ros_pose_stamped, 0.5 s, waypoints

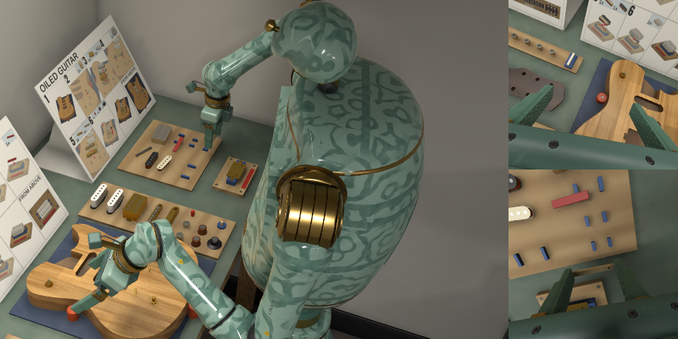R 283 -491 60, 1 -1 -100, -21 -98 1, 57. L 446 181 156, 65 0 -76, 0 -100 -1, 110. Base. Camera 125 1158 1341, 1 -77 -64, -99 -11 11
right_pose: {position: {x: 0.2829, y: -0.4913, z: 0.0602}, orientation: {x: 0.994, y: -0.108, z: 0.005, w: 0.005}}
right_gripper: {position: 0.0572}
left_pose: {position: {x: 0.4457, y: 0.1808, z: 0.1559}, orientation: {x: -0.938, y: 0.003, z: -0.348, w: 0.003}}
left_gripper: {position: 0.1100}
base: {forward: 0.0000, left: 0.0000, turn_left: 0.000}

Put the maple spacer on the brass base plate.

right_pose: {position: {x: 0.2012, y: -0.4148, z: 0.0586}, orientation: {x: 0.995, y: -0.101, z: 0.003, w: 0.001}}
right_gripper: {position: 0.0472}
left_pose: {position: {x: 0.4457, y: 0.1809, z: 0.1558}, orientation: {x: -0.938, y: 0.003, z: -0.347, w: 0.003}}
base: {forward: 0.0000, left: 0.0001, turn_left: 0.000}
